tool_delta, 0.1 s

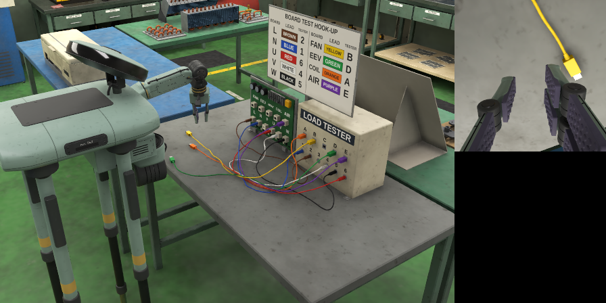R -134 950 2020, 2 98 19, -100 1 5, 30. Base. Camera 1900, -1 49 87, 100 2 0

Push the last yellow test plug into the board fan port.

R494541512494501471500
